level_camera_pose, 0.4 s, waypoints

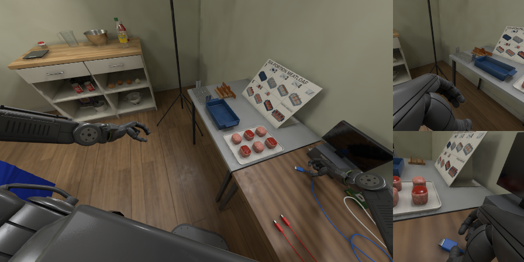R 531 591 273, -47 86 20, 39 0 92, 12, tips 14 21 89, 15 54 89, 5 37 61, -8 34 55, -18 33 49. L -212 431 343, 65 76 -3, 1 -4 -100, 27, tips 13 -20 104, 20 -59 105, 6 -59 105, -8 -34 55, -18 -33 50. Base. Camera 639, 0 76 65, 100 0 0
R633648318453586520539500592012t500500500i500500500m500500500r500500500l500500500 L447608336565576497501496400027t500500500i500500500m500500500r500500500l500500500 B500500500

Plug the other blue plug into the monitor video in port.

R633658322452585520538500592019t500496501i499508502m500500502r500499501l500500502 Lt500501500m499500499
